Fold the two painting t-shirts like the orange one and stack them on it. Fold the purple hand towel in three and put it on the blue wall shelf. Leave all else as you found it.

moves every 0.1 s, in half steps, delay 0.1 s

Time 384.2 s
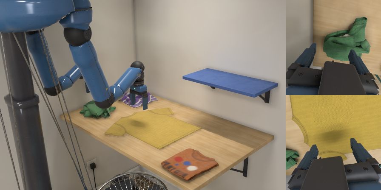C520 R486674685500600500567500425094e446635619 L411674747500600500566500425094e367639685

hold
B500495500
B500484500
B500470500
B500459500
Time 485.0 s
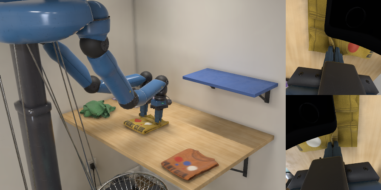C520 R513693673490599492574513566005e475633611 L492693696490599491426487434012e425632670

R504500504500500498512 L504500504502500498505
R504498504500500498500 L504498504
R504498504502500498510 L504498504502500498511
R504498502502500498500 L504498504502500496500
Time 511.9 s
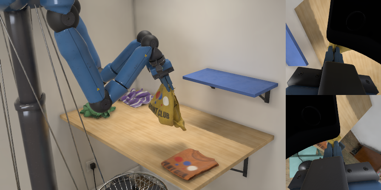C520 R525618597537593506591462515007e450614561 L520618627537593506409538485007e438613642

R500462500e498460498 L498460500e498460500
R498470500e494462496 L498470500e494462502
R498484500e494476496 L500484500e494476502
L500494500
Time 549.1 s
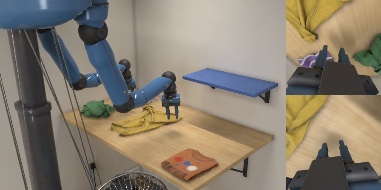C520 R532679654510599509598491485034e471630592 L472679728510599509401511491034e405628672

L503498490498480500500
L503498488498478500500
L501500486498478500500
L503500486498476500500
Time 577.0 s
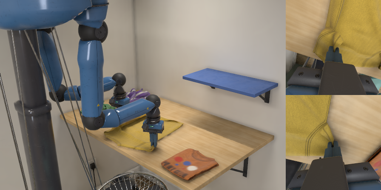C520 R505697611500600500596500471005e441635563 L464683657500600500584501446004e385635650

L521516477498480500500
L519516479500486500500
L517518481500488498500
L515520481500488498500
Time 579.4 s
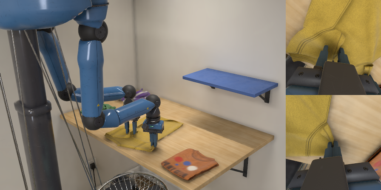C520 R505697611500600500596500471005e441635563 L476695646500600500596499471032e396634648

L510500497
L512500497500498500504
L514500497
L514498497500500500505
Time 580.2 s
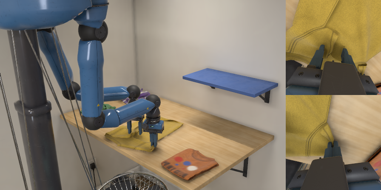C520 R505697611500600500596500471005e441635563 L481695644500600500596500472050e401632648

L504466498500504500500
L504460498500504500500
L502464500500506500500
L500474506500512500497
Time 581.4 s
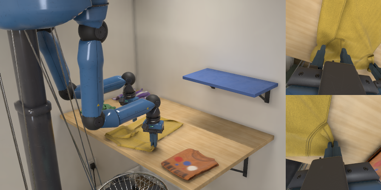C520 R505697611500600500596500471005e441635563 L473681662500600500579500439044e394634652

L468496562502524500500
L472498558502524500500
L477500553500522500500
L479500547500518500500
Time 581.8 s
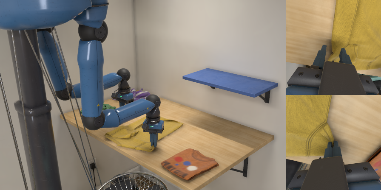C520 R505697611500600500596500471005e441635563 L467680674500600500568499427040e391635653

L483500545502516500500
L483500543502516500497
L485498541502516500500
L486498537500516500500
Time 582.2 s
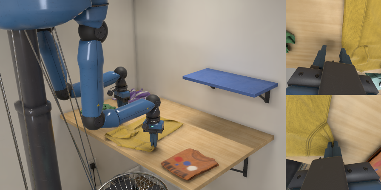C520 R505697611500600500596500471005e441635563 L462681686501600500556499417040e389635655

L488500535500514500500
L488500535500514502500
L490500533502514502500
L490500529502512500500
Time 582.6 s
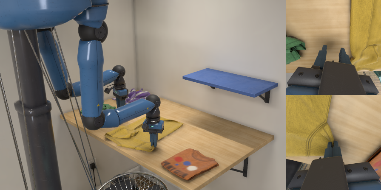C520 R505697611500600500596500471005e441635563 L460680694500600499546499411037e390634656

L490500525500510500500
L493500524500510500500
L495498522500508500500
L495498518500506500500
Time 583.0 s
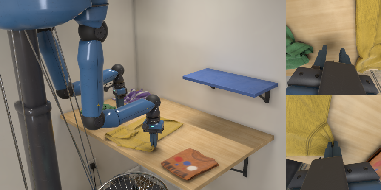C520 R505697611500600500596500471005e441635563 L458681699500600500539500408037e391634658

L497500512500504500500
hold
hold
hold
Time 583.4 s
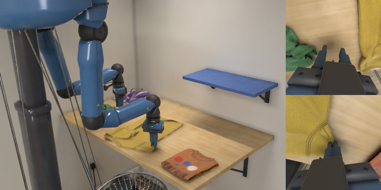C520 R505697611500600500596500471005e441635563 L457681701500600499537500407037e391634658

R498494502500502500500
R498488502500504500500
R496484504500506500500
R496484506500506500500
R494482506500506500500
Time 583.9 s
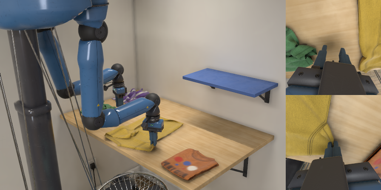C520 R504694612500600500595500468005e441635562 L457681701500600500537500407037e391634658

R494480506500508500500
R492480508500510500500
R489478511500510500500
R487478513500510500500
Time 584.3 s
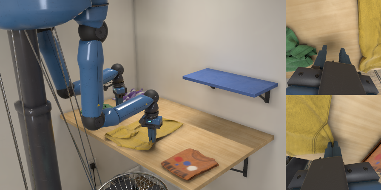C520 R502690613500600500593499462005e441635562 L457681701500600500537500407037e391634658

R487478515500512502500
R485478517500516502500
R483478519500518500500
R477478523500520500500
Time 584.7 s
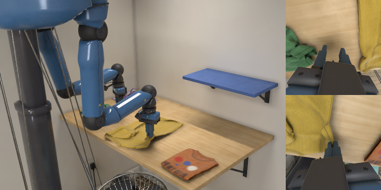C520 R500686616500600499589500454005e442635562 L457681701500600500537500407037e391634658

R472476526500520500500
R472478530502522500500
R470482532500522500500
R470486532500522500500
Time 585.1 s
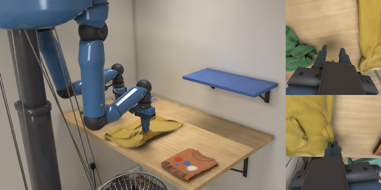C520 R493680623500600500579500439005e443635562 L457681701500600500537500407037e391634658

R468490532500522502500
R468496532502522502500
R468502532502522500500
R468508532500524500500
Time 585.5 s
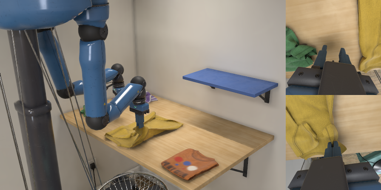C520 R486679630500600500568500426005e445636563 L457681701500600500537500407037e391634658

R468510534500524500500
R468512532500522500500
R470512530502522502500
R472514528502522502500
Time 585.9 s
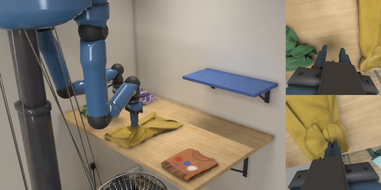C520 R479681637501600499554499416005e447636566 L457681701500600500537500407037e391634658

R474514526500520500500
R477516521500516500500
R481516519502512500500
R483518519502510500500
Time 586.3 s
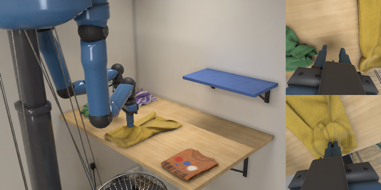C520 R474685642500600500541499409005e448636568 L457681701500600500537500407037e391634658

R485518517500510500500
R487520513500510500500
R487520511500508502500
R489518511500508502500
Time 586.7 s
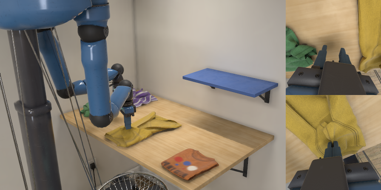C520 R470689646500600500534499406005e449636570 L457681701500600500537500407037e391634658

R491516509500508500500
R492514508
R494512506502504500500
R496506504
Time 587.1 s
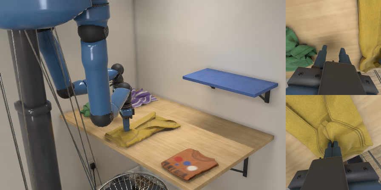C520 R468693648500600500530500405005e449636571 L457681701500600500537500407037e391634658

R498502500
R500500500
hold
hold
R498500504
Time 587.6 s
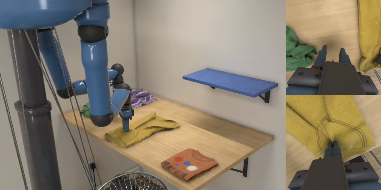C520 R468694648500600500529500404005e449636571 L457681701500600500537500407037e391634658

R495500510
R495500512
R495500512
R495500510
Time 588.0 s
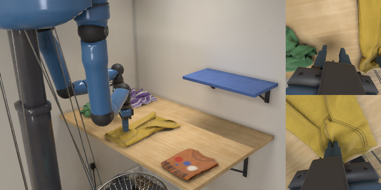C520 R467694650500600500529500404005e449636573 L457681701500600500537500407037e391634658

R498500508500500500505
R498500506
R498500506500500500510
R498500506
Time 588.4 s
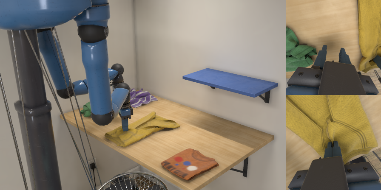C520 R467694652500600500529500404006e449636574 L457681701500600500537500407037e391634658

R498500506500500500515
R498500506
R498500506500500500508
R498500506
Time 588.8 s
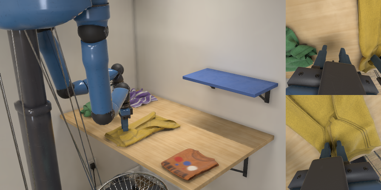C520 R466694653500600500529500404029e450636575 L457681701500600500537500407037e391634658

R500500508500500500508
R500500508
R498498508500500500506
R495498510
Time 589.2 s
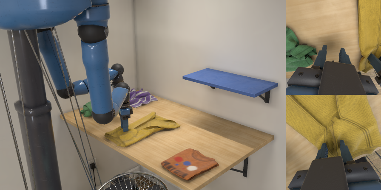C520 R466694655500600500529500404043e450635577 L457681701500600500537500407037e391634658

R497500510500500500505
R497500510
R495498510
R495496510
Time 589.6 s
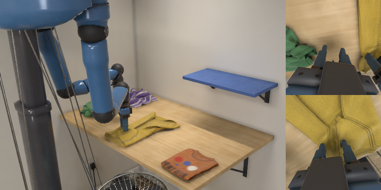C520 R465694657500600500529500404048e450635579 L457681701500600500537500407037e391634658

R498494508
R500486506
R498476504500498500503
R498468502500496500500
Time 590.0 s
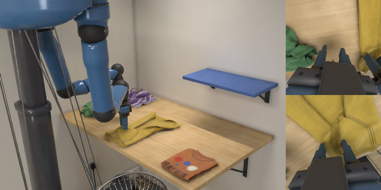C520 R465691659500600500529500404048e450635580 L457681701500600499537500407037e391634658

R500466502500496500500
R502470502500496500500
R504478502500494498500
R514486503500494498500
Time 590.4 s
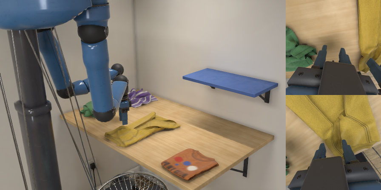C520 R465685659500600500532500405048e450635581 L457681701500600500537500407037e391634658

R526490506502492498497
R540490506502490496500
R554490509502490496493
R564492510502490496500
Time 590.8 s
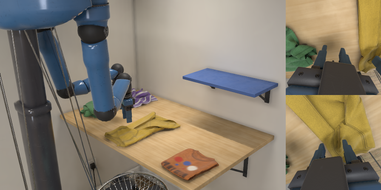C520 R473682661503600502539501408044e452634583 L457681701500600500537500407037e391634658

R570494508502490496500
R574494510502490496500
R575494511502490496497
R572496508502490496500
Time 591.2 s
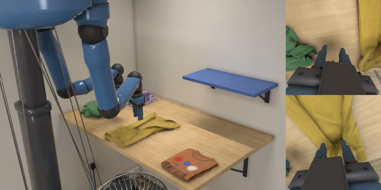C520 R489681663505600504546501411041e456633588 L457681701500600500537500407037e391634658

R570498508502490496500
R564498508502490496500
R558498505502492496500
R552500507502492496500
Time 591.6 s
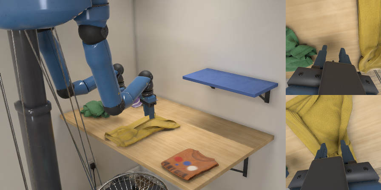C520 R504681665507600506553501415041e461632592 L457681701500600500537500407037e391634658

R550502507500492498497
R548504505500492498500
R546506505500492496500
R544510503500494496500
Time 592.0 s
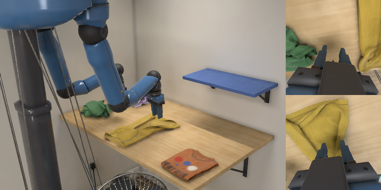C520 R514682666508599506558501419038e466630596 L457681701500600500537500407037e391634658

R542510505502494498500
R540510502502494498500
R538510502500494498500
R536510502500494498500
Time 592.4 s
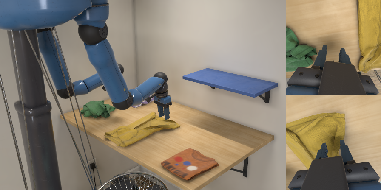C520 R523685667509599508562500421038e471628598 L457681701500600500537500407037e391634658

R532510504502494498500
R530510504502494496500
R528510502
R526508502500496498500
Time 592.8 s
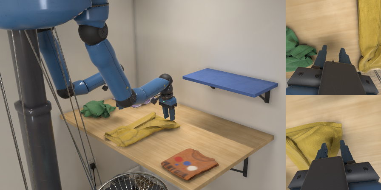C520 R529687668510599509565500424038e473626600 L457681701500600500537500407037e391634658

R522506501
R514506501
R506502500500498500500
hold
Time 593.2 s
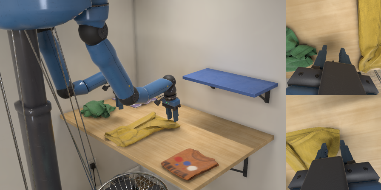C520 R534688668510599509566500425038e476625602 L457681701500600499537500407037e391634658

hold
L502498498
R500500502500504500500 L518500495502496498500
R504500504500506500500 L536500494502490498500
R506502506502506500500 L551502491500486498500
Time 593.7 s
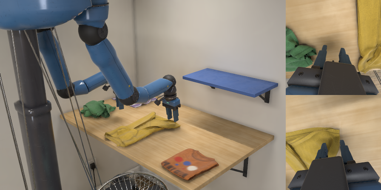C520 R534688668510599509565500424038e477624602 L460681701501600500539500408037e393634659

R506504508502508500500 L561502490502482498497
R506506508500510500500 L567504486502480496500
R506506506500510502500 L571506486502478496500
R504506506502510502500 L571508486502476496500
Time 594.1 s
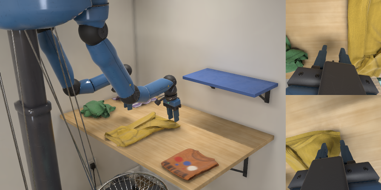C520 R535689670511599509560500420038e478623604 L474682698502600502551500414037e403631662

R502508504502510500500 L571508484502476494500
R500510502 L567512484502478494500
R500510500500502500500 L561518486502480494500
R500512500 L555522487502480494500
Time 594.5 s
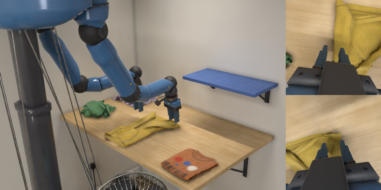C520 R535691671511599509556501417038e479622605 L487684696504600504564500423034e411628663

R500512500 L547524489502482494500
R500510498 L539522490502486494500
R500508500 L528518494500488496500
L514510497
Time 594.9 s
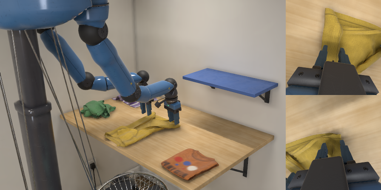C520 R536694671510599509556501417038e479622605 L498689693507600506574499433034e418624663

L504504498500498498500
hold
L498498500
hold
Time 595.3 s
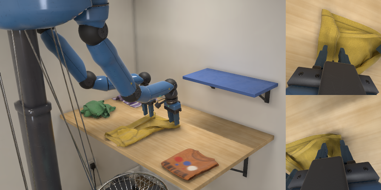C520 R536694671511599509556502417038e479622605 L500691693508599507576498435034e420624663

hold
R500504498 L500504500
R500508498 L500510500
R500510498 L500516500
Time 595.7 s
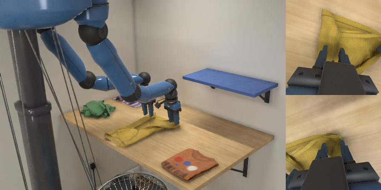C520 R536695671510599509556502417038e479622605 L500691693508599507576498435034e420624664

R502512500 L500520500
R502516498 L500522500
R500516498 L500520500
R500512498500500500497 L500516498
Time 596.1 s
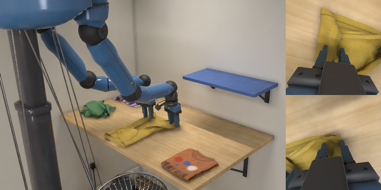C520 R536698670510599509556501417038e480622606 L500695693508599507576498435034e420623664

R500508498 L500512498
R500504498
R500504498
L500500500
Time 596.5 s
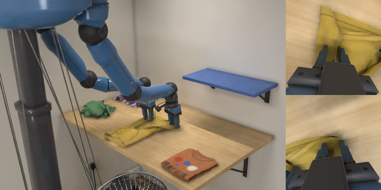C520 R536699670511599509556501417035e480621606 L500698693508599507576498435034e421623664

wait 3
R500504500500500500494 L500500500500500500494
L500500502
hold
hold
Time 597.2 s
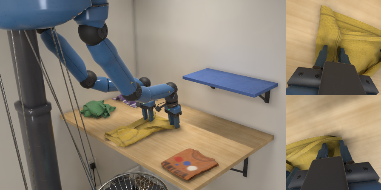C520 R536699670511599509556501417031e480621606 L500698693508599507576498435028e421623664

L500500500
hold
R498504500502500500493 L500500500500500500495
L500500502
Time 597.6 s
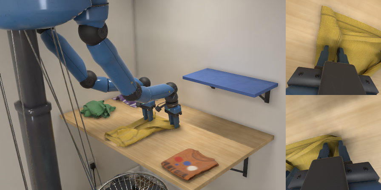C520 R536699670511599509556502417022e480621606 L500698693508599507576498435023e421623664

R500504498500500500500
hold
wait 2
R498504498500500500503
hold
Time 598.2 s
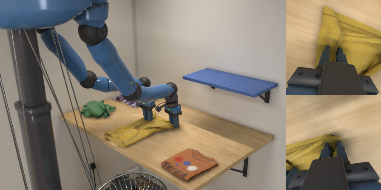C520 R536699670511599509556502417022e480621606 L500698693508599507576498435023e421623664

hold
hold
R500504498500500500497
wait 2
R498504498500500500509
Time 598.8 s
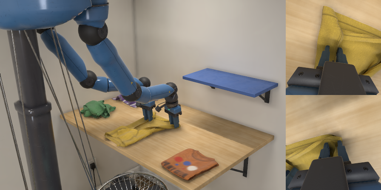C520 R536699670511599509556502417022e480621606 L500698693508599507576498435023e421623664

hold
hold
hold
hold
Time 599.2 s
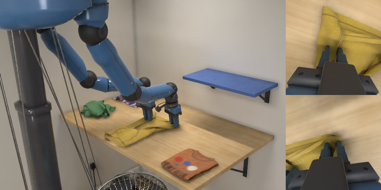C520 R536699670511599509556502417024e480622606 L500698693508599507576498435023e421623664

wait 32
R500504498500500502492 L500500500500500500492
hold
hold
hold
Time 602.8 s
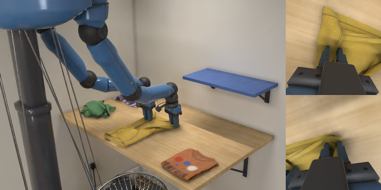C520 R536699670510599509556502417023e480621606 L500698693508599507576498435023e421623664

hold
hold
hold
hold
R498504500500500500503 L500500500500500500491
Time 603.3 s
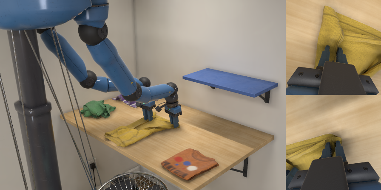C520 R536699670510599509556502417016e480621606 L500698693508599507576498435015e421623664

hold
L498500502500500500510
hold
L500500500
